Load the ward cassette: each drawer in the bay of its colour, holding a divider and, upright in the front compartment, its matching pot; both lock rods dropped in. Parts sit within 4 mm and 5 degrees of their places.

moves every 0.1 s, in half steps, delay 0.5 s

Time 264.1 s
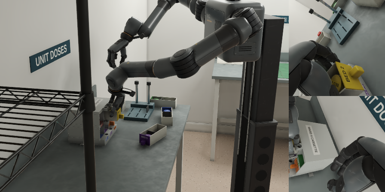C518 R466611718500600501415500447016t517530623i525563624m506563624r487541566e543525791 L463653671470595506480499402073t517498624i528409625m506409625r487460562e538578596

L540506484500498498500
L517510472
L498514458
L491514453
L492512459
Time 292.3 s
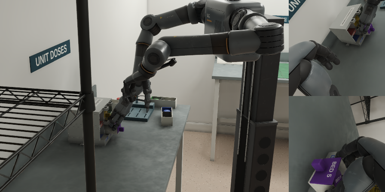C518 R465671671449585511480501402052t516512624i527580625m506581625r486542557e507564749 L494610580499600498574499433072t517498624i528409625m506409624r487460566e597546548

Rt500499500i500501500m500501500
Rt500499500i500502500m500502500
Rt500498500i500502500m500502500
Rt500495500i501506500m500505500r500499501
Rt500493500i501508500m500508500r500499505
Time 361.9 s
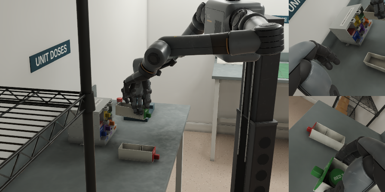C518 R497654676514599495465500406052t518511624i527579624m506579624r486542556e549597774 L494610580499600498574499433072t517498624i528409625m506409624r487460566e597547548

R490508501
R490508503
R489500505498500498500
R489492505497500494500
R487490507497500494500
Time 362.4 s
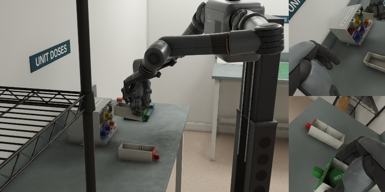C518 R495655676509600498466501406052t517511624i527579624m506580624r486542556e549598773 L494610580499600498574499433072t517498624i528409625m506409624r487460566e597547548

R485488507497500492500
R485488507497500492500
R485488507499500494500
R485492505498500496500
R484494502
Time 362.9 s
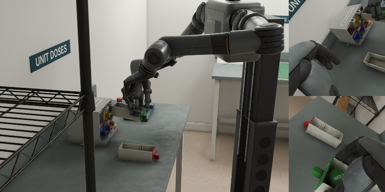C518 R492656677510599497467500406052t517511624i527579624m506580624r486542556e547597772 L494610580499600498574500433072t517498624i528409625m506409624r487460566e597547548

R490498503
hold
hold
hold
R499502494500502500500t500525496
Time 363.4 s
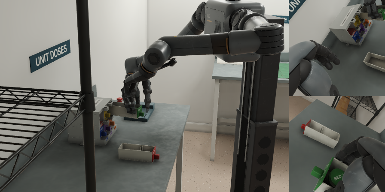C518 R488653678516599495467500406052t517511624i527579624m506580624r486542556e544595772 L494610580499600498574500433072t517498624i528409625m506409624r487460566e597547548

R497502488500502498500
R492502495500498498500
R487500509500492500500
R484498519500488500500
R484498521500486500500
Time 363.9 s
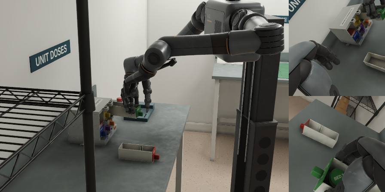C518 R487653679516599495467500406052t517511624i527579624m506580624r486542556e543595772 L494610580499600498574499433072t517498624i528409625m506409624r487460566e597547548

R484498521500484500500
R482496520500484500500
R482498516500490502500
R481498510501494508500
R483500506503498514500
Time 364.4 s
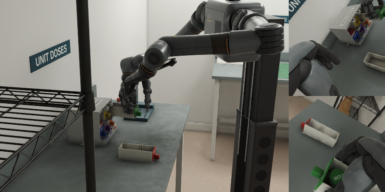C518 R485654679517598495470501405052t517511624i527579624m506579624r486542556e541594771 L494610580499600498574500433072t517498624i528409625m506409624r487460566e597547548

R486498503504500520500
R490500503504500522500
R490500503504498522500
R488498501506498523500
R488498503506500523500
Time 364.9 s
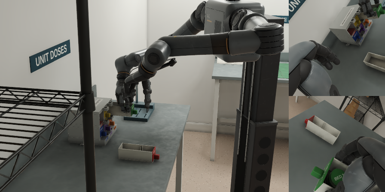C518 R479653684514599498480501402052t516511623i526579624m506580624r486542556e538592771 L494610580499600498574499433072t517498624i528409625m506409624r487460566e597547548

R488500503504500524500
R488500503504500524500
R488500503504500522500t503525496m500488497
R490498503506500523500
R490498503506500523500
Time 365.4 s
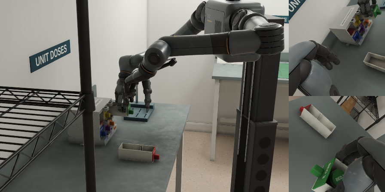C518 R476653685496600502481501402052t516511623i526579624m506580625r486542556e540592773 L494609580499600498574499433072t517498624i528409625m506409624r487460566e597547548

R490500501504500522500
R490502501502500516500
R492500503501500510500
R494500503502500502500
R496498502500500496500
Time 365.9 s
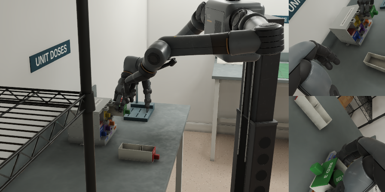C518 R471653686474596506480501402052t516511623i527579624m506580625r486542556e544594774 L494610580499600498574499433072t517498624i528409625m506409624r487460566e597547548

R498498500499500494500
R498498502499500494500
R498498502499500492500
R498500500499500492500
hold
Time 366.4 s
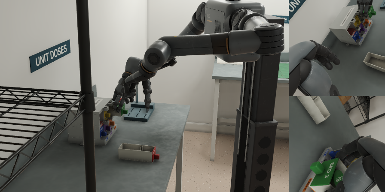C518 R469654686466594507480500402052t517511623i527579624m506580625r486542556e546596773 L494609580499600498574500433072t517498624i528409625m506409624r487460566e597547548

R500500500
hold
hold
Rt501513499i500493499m500494499
Rt500499500i500499500m500499500
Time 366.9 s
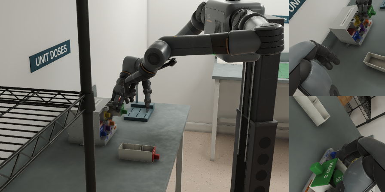C518 R468654687472596506480500402052t517511623i526579624m506579624r486542556e543594773 L494610580499600498574500433072t517498624i528409625m506409624r487460566e597547548

Ri500501500m500501500
Rt500499500i500502500m500502500
Rt500499500i500503500m500503500
Rt500498500i500503500m500503500
Rt500493500i501508500m500508500r500499504
Rt500495500i501508500m500508500r500498506
Rr500498508
R500500500m500503500
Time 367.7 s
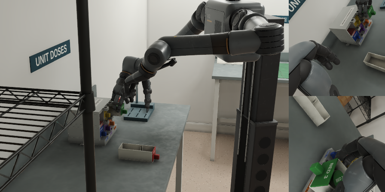C518 R468654687472596506480500402056t516508623i527581624m506581625r486542556e543594773 L494610580499600498574500433072t517498624i528409625m506409624r487460566e597547548

R510502499r500500504
R527504495500500498500t501500500
R547506491
R563506488498502498500r500500501
R565506490
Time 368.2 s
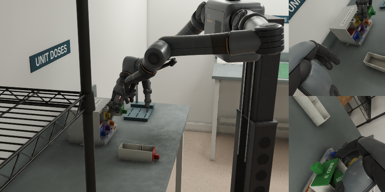C518 R468654687472596506480501402071t516502624i527590624m506590625r487540562e543594773 L494610580499600498574500433072t517498624i528409625m506409624r487460566e597547548

R553506495498500498500
R535510509
R519514530
R510514541
R508512543
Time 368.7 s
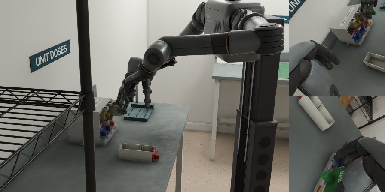C518 R477655685473596506480500402072t517502623i528590624m506591625r487540566e548596775 L494610580499600498574499433072t517498624i528409625m506409624r487460566e597547548

R505508533500500502500
R500506516501500506500
R498502502503500508500
R496502498503500508500
R496500500501500508500
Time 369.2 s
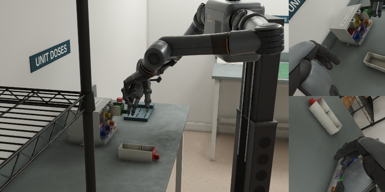C518 R486658689474597505480500402072t517502623i528590624m506591625r487540567e555595780 L494610580499600498574500433072t517498624i528409625m506409624r487460566e597547548

R496502502501500510500
R498502502501500510500
R498502502503500508500
R496500502503500508500
R496500500501500510500
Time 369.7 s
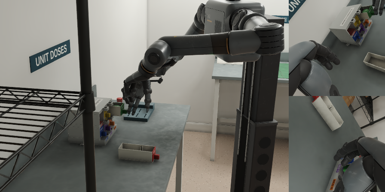C518 R486659693470595506480500402072t517502623i528590624m506591625r487540567e558594782 L494609580499600498574500433072t517498624i528409625m506409624r487460566e597547548

R496502500501500510500
R496502502503500510500
R496500502503502510500
R498502502501502508500
R498502502501500508500
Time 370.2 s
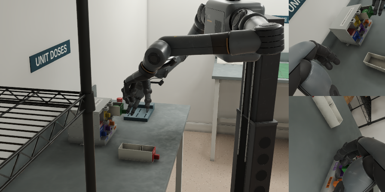C518 R485659694462592508480500402072t517502623i528590624m506591625r487540567e561596781 L494609580499600498574500433072t517498624i528409625m506409624r487460566e597547548

R496500502501500510500
R496502500501500510500
R496502500503500508500
R496502502503500508500
R496502502503500510500
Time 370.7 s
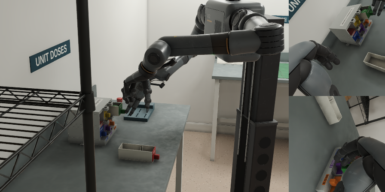C518 R484659694454588510479500402072t517502623i528590624m506591625r487540567e565599779 L494609580499600498574500433072t517498624i528409625m506409624r487460566e597547548

R498502502501500510500
R498500500501500510500
R496500500501500508500
R496502502503500508500
R496502502503500510500
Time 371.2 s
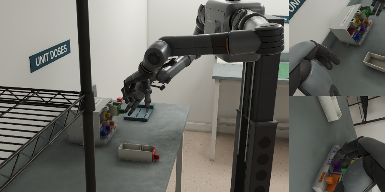C518 R482659694446584511479500402072t517502623i528590624m506591625r487540567e569601777 L494610580499600498574500433072t517498624i528409625m506409624r487460566e597547548

R496502502501500510500
R498502500501500508500
R498502500501500508500
R498502502501500508500
hold
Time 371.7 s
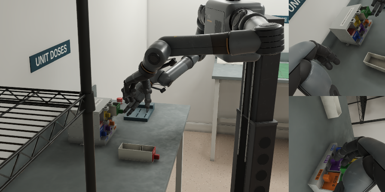C518 R481660694439579513479500402072t517502623i528590624m506591625r487540567e573603775 L494609580499600498574500433072t517498624i528409625m506409624r487460566e597547548

hold
R498500502
R494500501
R494500501500498502500
R496500502
